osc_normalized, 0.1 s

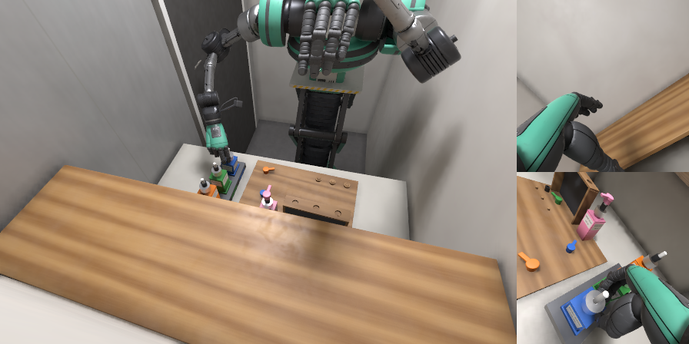R 393 -320 114, 1 0 -100, 88 47 0, 21, tips 10 30 123, 24 68 125, 6 64 123, -10 41 57, -21 41 51. L 583 0 624, 49 0 -87, -87 0 -49, 96, tips 15 12 123, 21 -106 124, 4 -106 125, -13 -107 122, -28 -104 102. Base. Camera 980 46 855, -57 -23 -78, -28 96 -8

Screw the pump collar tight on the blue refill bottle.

[0.004, -0.006, -0.003, 0.000, 0.000, 0.000, 0.55, -0.008, -0.011, 0.001, -0.001, 0.006, 0.000, 0.000, 0.000, 0.000, 0.001, 0.006, 0.005, 0.000, 0.000, 0.000, 0.000, 0.000, 0.000, 0.000, 0.000, 0.000, -1.00, 0.000, 0.000, 0.000, 0.000, 0.000, 0.000, 0.000, 0.000, 0.000, 0.000, 0.000, 0.000, 0.000, 0.000, 0.000, 0.000, 0.000, 0.000]
